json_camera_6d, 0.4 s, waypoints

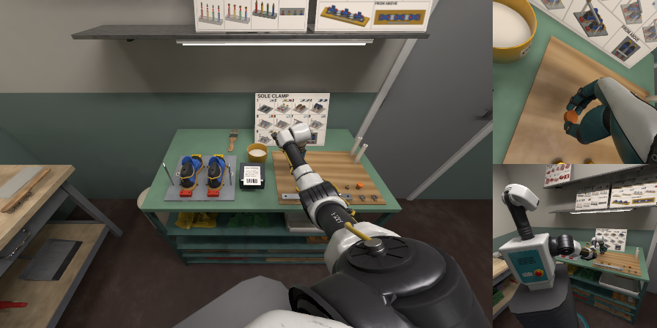R 224 5 894, -1 89 46, 29 -44 85, 17, tips 15 30 124, 24 61 126, 6 62 125, -10 43 56, -22 42 51. Base. Head -30 45. Camera 710, 0 -71 -71
{"arm": {"position": [0.224, 0.005, 0.894], "rotation": [-0.957, -0.140, 0.254, 0.290, -0.438, 0.851], "gripper": 0.017, "thumb": [0.015, 0.030, 0.124], "index": [0.024, 0.061, 0.126], "middle": [0.006, 0.062, 0.125], "ring": [-0.010, 0.043, 0.056], "little": [-0.022, 0.042, 0.051]}, "base": [0.000, 0.000, 0.000], "head": [-0.524, 0.785]}

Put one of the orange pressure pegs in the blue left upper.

{"arm": {"position": [0.112, -0.042, 0.889], "rotation": [-0.985, 0.117, -0.126, -0.169, -0.518, 0.838], "gripper": 0.002, "thumb": [0.016, 0.042, 0.121], "index": [0.023, 0.054, 0.124], "middle": [0.006, 0.057, 0.123], "ring": [-0.010, 0.043, 0.056], "little": [-0.021, 0.042, 0.051]}, "base": [0.000, 0.000, 0.000], "head": [-0.522, 0.784]}
